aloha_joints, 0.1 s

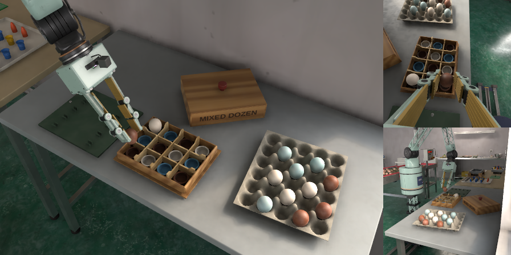R joints 16 44 121 -84 33 -27, 649 -372 113, 0 -56 -83, -100 0 0, 39. Torso joints 230. Base. Camera 128 -903 876, 59 36 -72, 53 -85 1
[0.287, 0.766, 2.119, -1.466, 0.571, -0.466, 0.22, 0.230, 0.000, 0.000, 0.000]

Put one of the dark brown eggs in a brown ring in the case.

[0.285, 0.792, 2.119, -1.506, 0.569, -0.418, 0.20, 0.230, 0.000, 0.000, 0.000]
